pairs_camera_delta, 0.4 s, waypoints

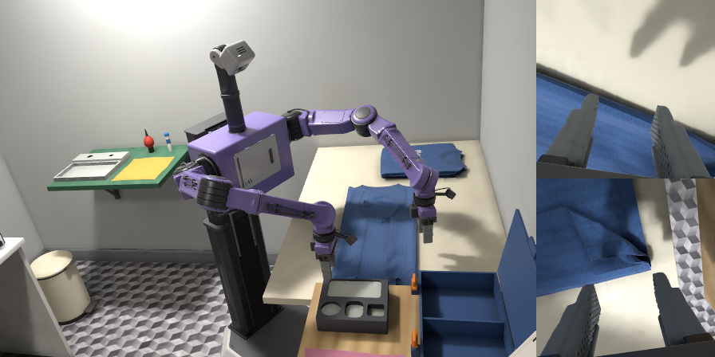R 195 289 1564, 16 88 46, -30 48 -82, 50. L 517 183 1616, 16 88 45, -1 46 -89, 50. Base. Camera 1068, -17 -88 -45

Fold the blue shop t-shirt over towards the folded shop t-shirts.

R: position x=+30 y=-18 z=+24 rotation rx=-0.1 ry=-0.6 rz=-0.4 | L: position x=-1 y=+0 z=+1 | base forward=+0 left=+0 turn_left=-4.3
